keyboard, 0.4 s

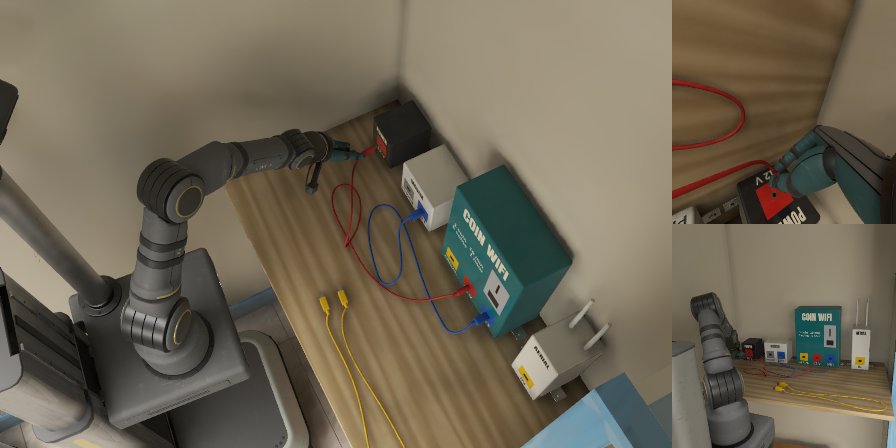R -2 1366 824, 88 47 5, -35 57 74, 0, tips 11 31 105, 14 46 106, 6 37 54. Base. Camera 2254, -3 90 43, 100 4 0

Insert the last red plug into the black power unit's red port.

> d6 s1
